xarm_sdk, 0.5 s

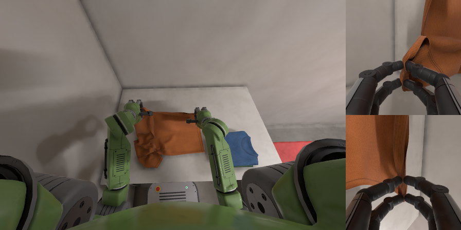R 476 -172 167, 73 0 -68, 68 0 73, 1, tips 18 -9 144, 18 8 144, -18 9 145, -18 -7 144. L 478 155 251, 74 0 -67, -67 1 -74, 0, tips 19 8 144, 18 -6 144, -18 -9 146, -18 7 144. Base. Head -3 58. Camera 97 -4 776, 53 -3 -85, -5 -100 0
right.set_servo_cartesian([476.3, -172.0, 167.5, 132.8, -0.1, 90.2])
right.set_gripper_position(3)
right.move_thumb(18.4, -8.6, 144.4)
right.move_index(18.4, 8.0, 144.4)
right.move_middle(-18.4, 8.8, 144.8)
right.move_ring(-18.4, -7.1, 143.6)
left.set_servo_cartesian([478.3, 155.2, 250.6, -132.0, 0.4, -90.2])
left.set_gripper_position(0)
left.move_thumb(18.7, 7.8, 144.4)
left.move_index(18.4, -6.5, 144.2)
left.move_middle(-18.4, -8.8, 145.5)
left.move_ring(-18.4, 7.1, 144.2)
base.move(0.0, 0.0, 0.0)
head.move(-3.0, 57.9)

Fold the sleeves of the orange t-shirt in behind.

right.set_servo_cartesian([514.4, -172.6, 127.9, 144.6, 0.0, 89.7])
right.set_gripper_position(0)
right.move_thumb(18.4, 9.7, 134.4)
right.move_index(18.4, -18.3, 128.7)
right.move_middle(-18.4, -19.0, 128.4)
right.move_ring(-18.4, 19.0, 128.0)
left.set_servo_cartesian([519.1, 154.5, 209.3, -139.5, 0.3, -90.3])
left.set_gripper_position(1)
left.move_thumb(18.6, -10.5, 134.5)
left.move_index(18.4, 20.4, 128.0)
left.move_middle(-18.4, 20.5, 127.1)
left.move_ring(-18.4, -20.4, 128.0)
base.move(-0.1, 0.0, 0.0)
